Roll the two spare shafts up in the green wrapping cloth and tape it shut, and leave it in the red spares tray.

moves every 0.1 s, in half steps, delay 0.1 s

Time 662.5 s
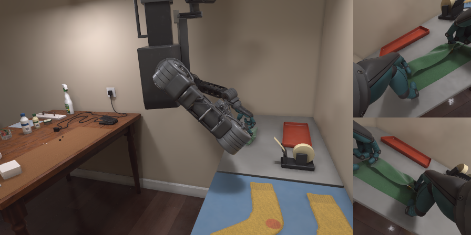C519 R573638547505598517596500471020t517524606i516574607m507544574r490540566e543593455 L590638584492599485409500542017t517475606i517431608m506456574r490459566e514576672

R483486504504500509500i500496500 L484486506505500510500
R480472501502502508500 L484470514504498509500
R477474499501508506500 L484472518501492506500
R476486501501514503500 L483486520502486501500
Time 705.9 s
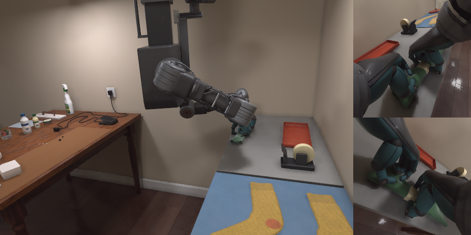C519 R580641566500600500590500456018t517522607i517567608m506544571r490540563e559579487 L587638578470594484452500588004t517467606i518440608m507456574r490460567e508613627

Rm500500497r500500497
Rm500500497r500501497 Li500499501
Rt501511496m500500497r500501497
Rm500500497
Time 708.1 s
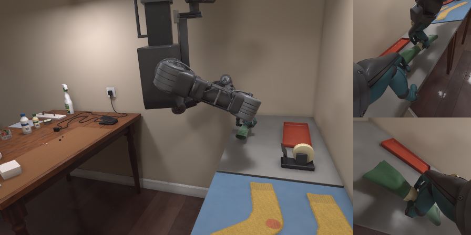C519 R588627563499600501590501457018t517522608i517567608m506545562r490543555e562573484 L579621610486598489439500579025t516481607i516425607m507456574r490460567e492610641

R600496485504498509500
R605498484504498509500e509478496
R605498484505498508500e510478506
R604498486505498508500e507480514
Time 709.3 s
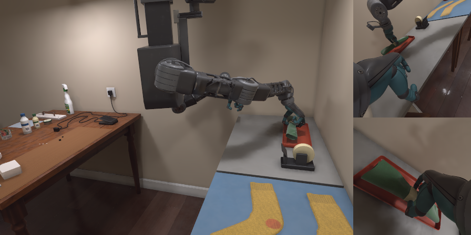C519 R645627556481598508589521460018t517522608i518567608m506545562r490543555e564560501 L581620614489599491437500577025t516481607i516425607m507456574r490460567e492609643

R506528502
R502516501
hold
hold
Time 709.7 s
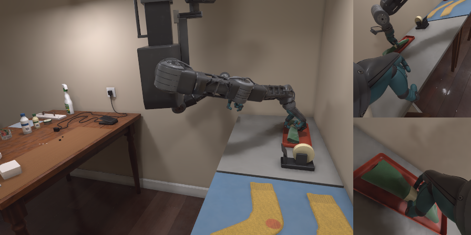C519 R647633555481598508589521460018t517522608i518567608m506545562r490543555e562561508 L581620614489599491437500577025t516481607i516425607m507456574r490460567e492609643

hold
R501500498
R503502492498498499500
R504506486499498497500
R502512485499498497500
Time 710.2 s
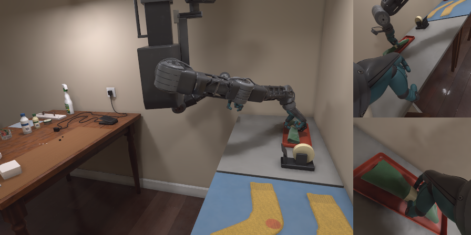C519 R648633555482598507590520461018t517522608i518567608m506545562r490543555e562561508 L581620614489599491437500577025t516481607i516425607m507456574r490460567e492609643

R502516489499498497500
R500516496499498497500
R501516498499500497500
R503514499
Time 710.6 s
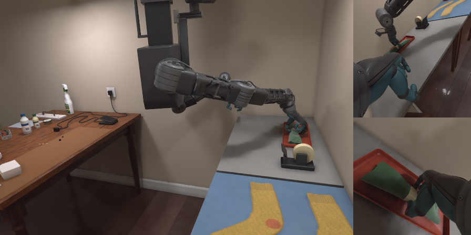C519 R648637553483598507591518462018t517522608i518567608m506545562r490543555e562564504 L581620614489599491437500577025t516481607i516425607m507456574r490460567e492609643

R502514501t501512495
Rt501509496i501490496m500500503r500499503
Rt500505497i499498498m500499506r500499505
Rt500501498i499504500m500499510r500497507
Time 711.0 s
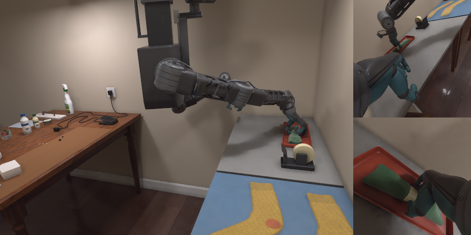C519 R648639553484598507591517461018t517522608i518566608m506545564r490542557e561564507 L581620614489599491437500577025t516481607i516425607m507456574r490460567e492609643

Ri499504500m500499508r500498507
Rm500500505r500499505
Rt500500499i499502500m500500502r500500503
hold
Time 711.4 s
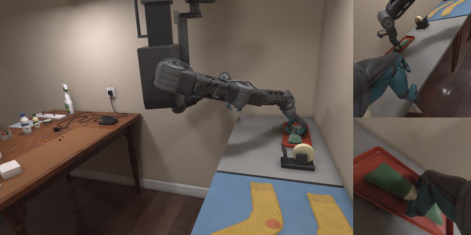C519 R648639553484598507591517461019t517523606i517571607m506543574r490540565e561564507 L581620614489599491437500577025t516481607i516425607m507456574r490460567e492609643

Rt499495499i499507500
Rt498493500i498508500
Rt499495500i499508500
R498502499t500498501i499505501
hold
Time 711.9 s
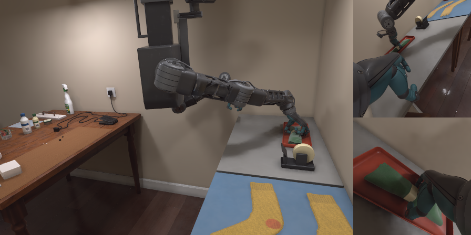C519 R648639553484598507591517461028t516518606i516577607m506543574r490540566e561564507 L581620614489599491437500577025t516481607i516425607m507456574r490460567e492609643

hold
R501490498i499501501
R501478498
R501460498i500499501
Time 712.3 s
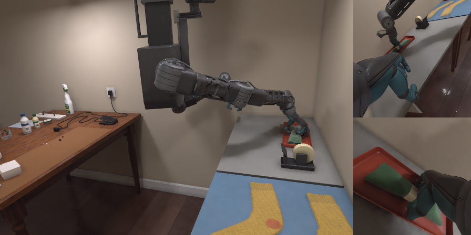C519 R648638553484599507591517461029t516517607i516579608m506543574r490540566e562564506 L581620614489599491437500577025t516481607i516425607m507456574r490460567e492609643

R498448499i500497500
R483440504499500497500e522482447
R465440506496498495500
R444442507495496492500
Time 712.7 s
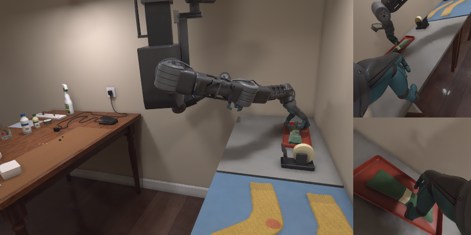C519 R647628553485599507591516461028t516517607i516577608m506543574r490540566e565562497 L581619614489599491437500577025t516481607i516425607m507456574r490460567e492609643

R430442510495496490500
R423442513495498490500
R422442514495498490500
R422442514495496490500e506482468 L500500500501498498500
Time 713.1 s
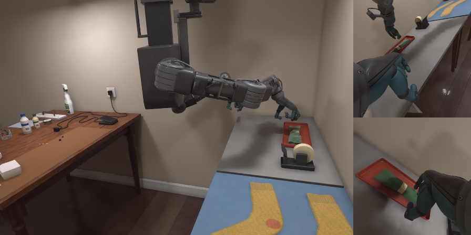C519 R634616554493600503593508463028t516517607i516577608m506543574r490540566e567560483 L581620614489599491437500577025t516481607i516425607m507456574r490460567e492609643

R427446510495496490500e506478475 L500500500
R454466506497498493500 L500500500500500500500
hold
hold
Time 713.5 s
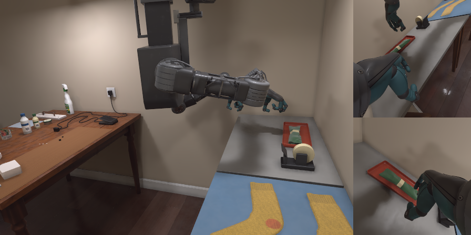C519 R620606556500600500594500465028t516517607i516577608m506543574r490540566e568557477 L581620614490599491436500577025t516481607i516425607m507456574r490460567e492609643

hold
hold
hold
hold
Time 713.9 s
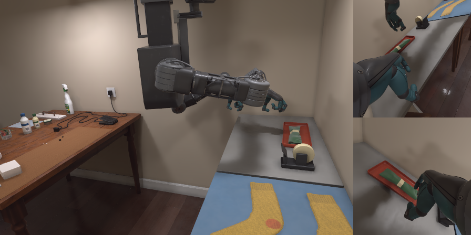C519 R620606556500600500594500465028t516517607i516577608m506543574r490540566e568557478 L581620614489599491436500577025t516481607i516425607m507456574r490460567e492609643

hold
hold
hold
hold
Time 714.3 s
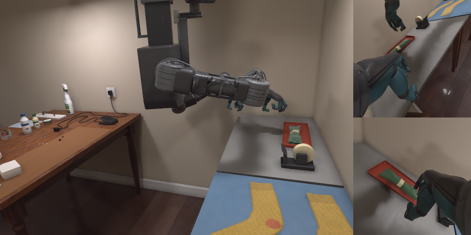C519 R620606556500600500594500465028t516517607i516577608m506543574r490540566e568557478 L581620614489599491436500577025t516481607i516425607m507456574r490460567e492609643

hold
hold
hold
hold
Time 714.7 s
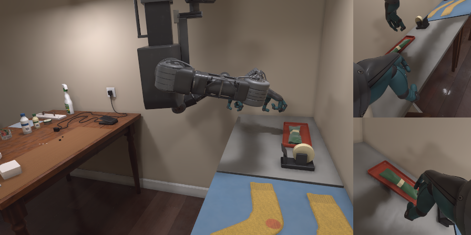C519 R620606556500600500594500465028t516517607i516577608m506543574r490540566e568557478 L581620614489599491436500577025t516481607i516425607m507456574r490460567e492609643

done
